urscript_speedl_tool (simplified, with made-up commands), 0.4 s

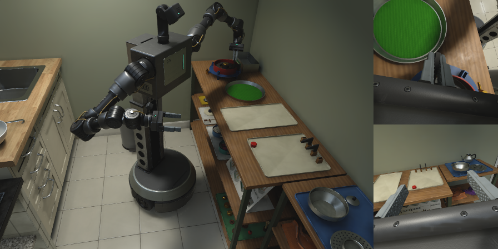R -20 734 951, 100 7 0, 1 -14 -99, 110. L 399 860 1943, -13 77 -63, -98 1 21, 8. Base. Camera 1061, 2 62 79, 100 -2 0

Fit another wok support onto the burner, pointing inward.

right: speedl(in_tool([0.000, 0.000, 0.000, 0.00, 0.00, 0.00]), a=5)
right: rq_move(0)
left: speedl(in_tool([-0.020, 0.077, 0.004, -0.44, 0.00, 0.52]), a=5)
left: rq_move(255)
set_base([0.000, 0.000, 0.000])
